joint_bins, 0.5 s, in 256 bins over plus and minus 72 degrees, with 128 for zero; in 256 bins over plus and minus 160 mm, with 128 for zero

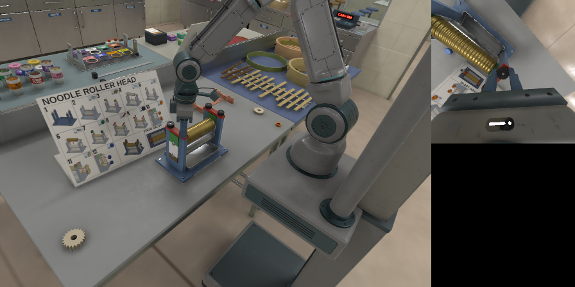R joints 1 29 37 120 -27 39 9, 428 210 192, 0 0 -100, -71 71 0, 25. Torso joints 595. Base. Camera -50 713 717, 44 -64 -63, -76 -64 12

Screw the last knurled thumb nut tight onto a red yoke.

107 123 102 128 147 124 217 40 128 128 128 128
